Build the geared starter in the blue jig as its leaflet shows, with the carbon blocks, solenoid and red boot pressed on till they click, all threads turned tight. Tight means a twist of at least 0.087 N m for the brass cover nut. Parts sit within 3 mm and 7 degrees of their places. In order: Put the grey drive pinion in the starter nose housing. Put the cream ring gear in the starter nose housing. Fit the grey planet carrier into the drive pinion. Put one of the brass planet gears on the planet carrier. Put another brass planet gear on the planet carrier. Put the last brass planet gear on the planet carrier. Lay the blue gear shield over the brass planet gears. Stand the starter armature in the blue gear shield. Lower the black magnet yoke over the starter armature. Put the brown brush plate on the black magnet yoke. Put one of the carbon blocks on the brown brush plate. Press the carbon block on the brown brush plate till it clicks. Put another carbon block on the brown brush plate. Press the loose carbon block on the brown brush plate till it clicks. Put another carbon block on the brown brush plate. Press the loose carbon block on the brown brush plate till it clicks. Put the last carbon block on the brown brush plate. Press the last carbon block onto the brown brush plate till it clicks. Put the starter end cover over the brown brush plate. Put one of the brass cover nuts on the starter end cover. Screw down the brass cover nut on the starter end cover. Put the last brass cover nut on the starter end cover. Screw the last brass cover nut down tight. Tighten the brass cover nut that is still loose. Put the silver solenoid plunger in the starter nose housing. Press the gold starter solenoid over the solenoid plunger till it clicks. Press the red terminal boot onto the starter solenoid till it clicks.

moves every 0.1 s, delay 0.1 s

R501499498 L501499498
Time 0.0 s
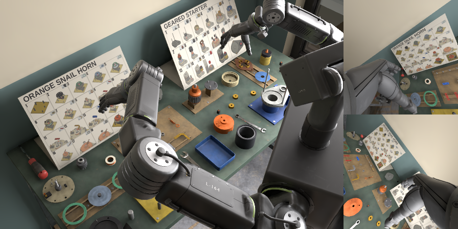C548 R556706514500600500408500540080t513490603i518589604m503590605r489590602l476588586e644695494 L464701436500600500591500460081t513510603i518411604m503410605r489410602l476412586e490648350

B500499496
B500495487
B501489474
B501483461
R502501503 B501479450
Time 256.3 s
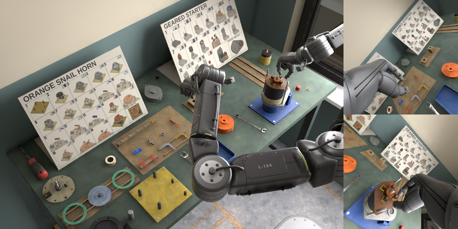C548 R606741519501600502435500576007t513525605i513553605m506536562r491534555l482533550e689678530 L519720467500600500544500410008t513475605i513446605m506463562r492467556l482467550e525692372

R503508500
R504509499
R504510499i500501501e497501500
R504510500e497500500
Ri500502501e497501500
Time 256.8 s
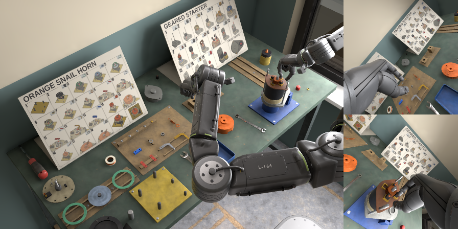C548 R607743519500600503435498576007t513525605i513553605m506536562r491534555l482533550e690679530 L519720467500600500544500410008t513475605i513446605m506463562r492467556l482467550e525692372

hold
hold
R501503500
R500496499i499503501
R500490499
R500485499i499502501
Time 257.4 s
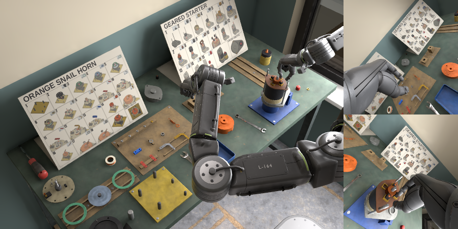C548 R607742519501600502435499576007t513525605i513554605m506536562r491534555l482533550e689678530 L519720467500600500544500410008t513475605i513446605m506463562r492467556l482467550e525692372

R500486499i500499500
R501491498
hold
hold
hold
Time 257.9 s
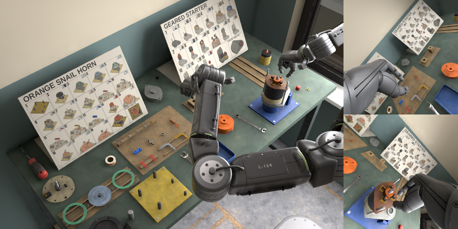C548 R607738519501600502435500576007t513525605i513554606m506536562r491534555l482533550e690676530 L519720467500600500544500410008t513475605i513446605m506463562r492467556l482467550e525692372

hold
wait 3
R502500500
hold
hold
hold
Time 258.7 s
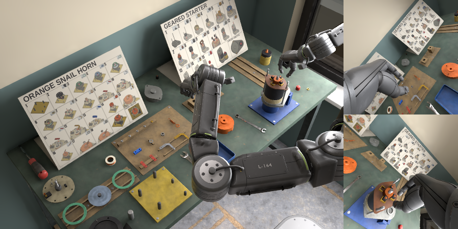C548 R607738519501600502435500576007t513525605i513554606m506536562r491534555l482533550e690676530 L519720467500600500544500410008t513475605i513446605m506463562r492467556l482467550e525692372

hold
R501487499e500488498
R500474499e501477496
R499457500e503464492
R497448502500499499500e502460489
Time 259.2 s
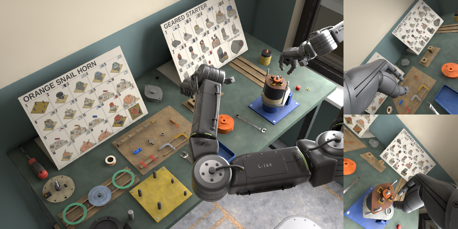C548 R607733519501600502435500576007t513525605i513554606m506536562r491534555l482533550e690673529 L519720467500600500544500410008t513475605i513446605m506463562r492467556l482467550e525692372

R488447510502498497500e494464490
R477454519504496496500e484472493
R465469529506495495500e469481496
R457484535507494494500t500499500i500501500e459488498
R453494538508493493500e453495499
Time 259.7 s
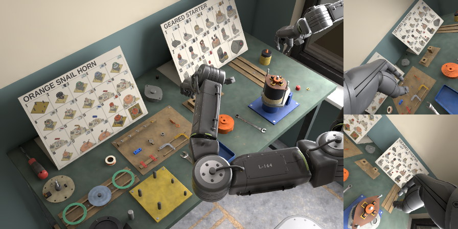C548 R596714528507599507431500572008t513525605i513554606m506536562r491534555l482533550e683658525 L519720467500600500544500410008t513475605i513446605m506463562r492467556l482467550e525692372

R452498539508493493500e451499498
R453499539508493493500t500499500e450503497
R453500539509493494500t500499500i500501500e449506495
R453501539509493494500e449508492
R455501538509493494500
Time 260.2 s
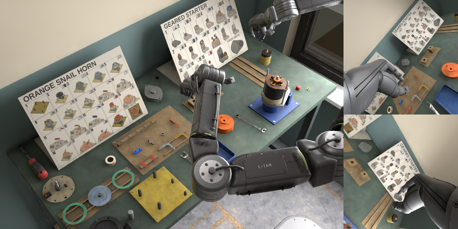C548 R576714545517597519424501565010t513523605i513555606m506536562r491534555l482533550e662659524 L519720467500600500544500410008t513475605i513446605m506463562r492467556l482467550e525691372

R462501532507494495500
R472501524506495497500
R485501514
hold
R500501502
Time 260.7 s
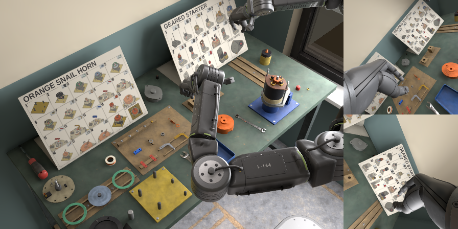C548 R564714555521594527420500560010t513523605i513555606m506536562r491534555l482533550e649662520 L519720467500600500544500410008t513475605i513446605m506463562r492467556l482467550e525692372

hold
hold
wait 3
R502499500
R502499501
hold
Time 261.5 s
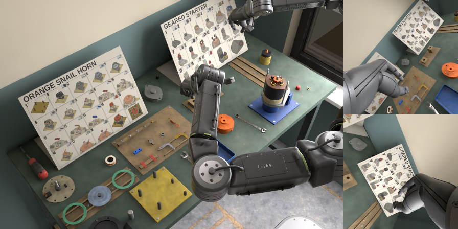C548 R564714555520594527420500560010t513523605i513555606m506536562r491534555l482533550e649663521 L519720467500600500544500410008t513475605i513446605m506463562r492467556l482467550e525692372

hold
hold
hold
B504504500
B512511500
B521518500
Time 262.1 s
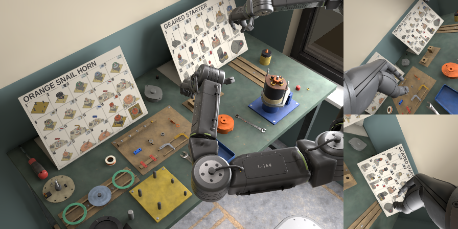C548 R563714556520594527420499560010t513523605i513555606m506536562r491534555l482533550e646663521 L518720467499600500544501410008t513475605i513446605m506463562r492467556l482467550e522692372

R496502499500500499500 B529525501
B535531501
R498500498 B541536501
B546540501
B548543501
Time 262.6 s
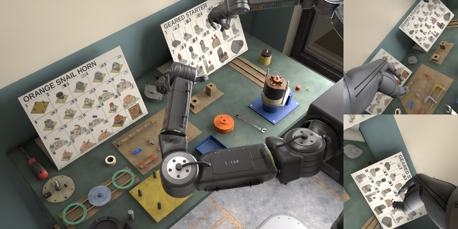C548 R542715558520594527420500560010t513523605i513555606m506536562r491534555l482533550e626663523 L496720470500600500544500410008t513475605i513446605m506463562r492467556l482467550e503692375

B549544500
B550544501
B548542501
B544539501
B539535500
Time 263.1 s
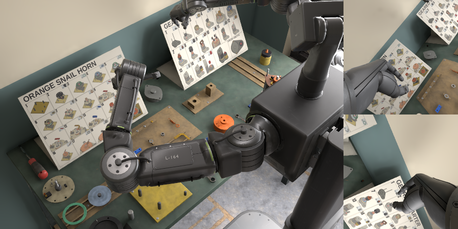C548 R506714562520594527420500559010t513523605i513555606m506536562r491534555l482533550e591663528 L461721474500600500545500410008t513475605i513446605m506463562r492467556l482467550e468692378

B534530500
B527523501
B518516501
B510509500
hold
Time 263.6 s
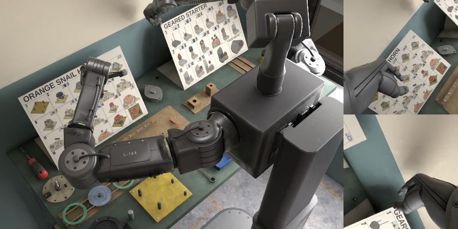C548 R482715565521594527420500559010t513523605i513555606m506536562r491534555l482533550e569662531 L438721476500600500545500411008t513475605i513446605m506463562r492467556l482467550e445691381

hold
hold
hold
hold
hold
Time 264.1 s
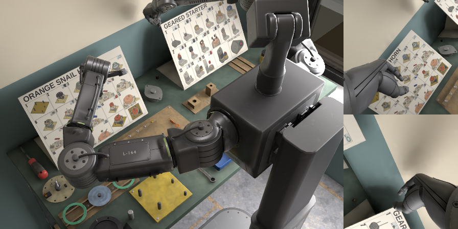C548 R483714565520594527420500559010t513523605i513555606m506536562r491534555l482533550e568663531 L439720476500600500545500411008t513475605i513446605m506463562r492467556l482467550e445692381

hold
hold
R503509501500501500500
R502522503
R501539503500501500500
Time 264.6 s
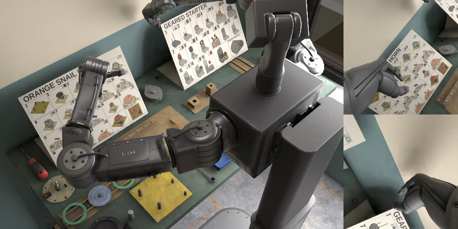C548 R483716565520594527420500560010t513523605i513555606m506536562r491534555l482533550e567664531 L438720476500600500545500411008t513475605i513446605m506463562r492467556l482467550e445692381

R501551502
R501558500e491528503
R502561499e490530502
R502561499e489530500
R502561499e489533499
